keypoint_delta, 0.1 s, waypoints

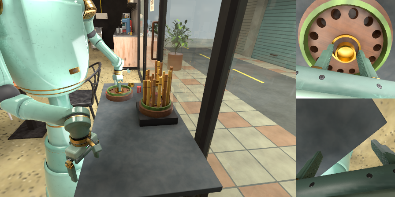R -219 510 444, 0 100 0, -38 0 -93, 110. L -213 502 1196, 0 100 0, 31 0 -95, 52. Base. Camera 567, 1 44 90, 100 -3 0

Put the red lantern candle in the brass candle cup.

R500499500 L500485500500500500500500500 B500500500
